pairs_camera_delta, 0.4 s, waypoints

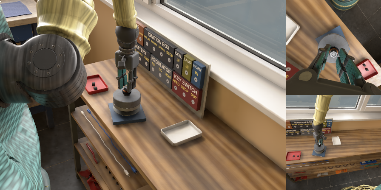R -65 -44 1425, -3 83 55, -86 -30 42, 29. Base. Camera 898, 2 -84 -55

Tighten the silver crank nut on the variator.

position x=+0 y=+1 z=+0 rotation rx=+1.3 ry=-42.5 rz=-27.8 | base forward=+0 left=+0 turn_left=+0.0
